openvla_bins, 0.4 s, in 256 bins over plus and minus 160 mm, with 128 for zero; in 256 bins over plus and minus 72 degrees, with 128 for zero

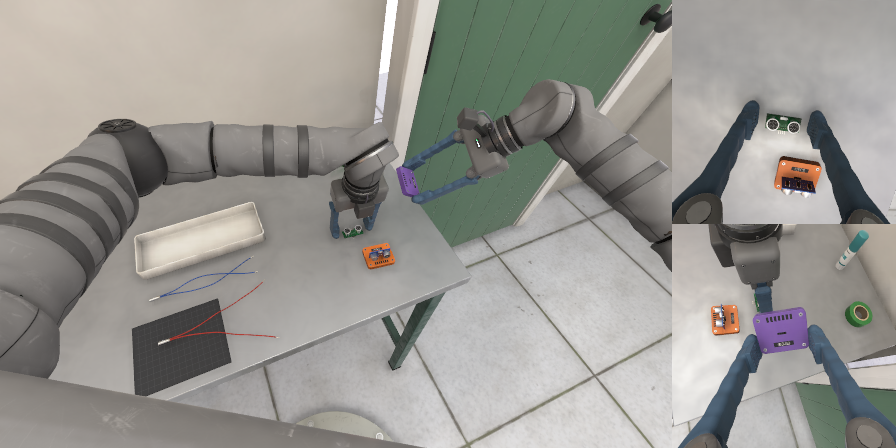R 162 -86 672, -68 35 64, -19 -93 31, 58. L 35 4 742, -5 46 88, 96 -23 18, 62. Camera 618, 0 -60 -80

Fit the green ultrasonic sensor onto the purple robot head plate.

128 128 128 128 128 128 94 128 128 128 128 128 128 57
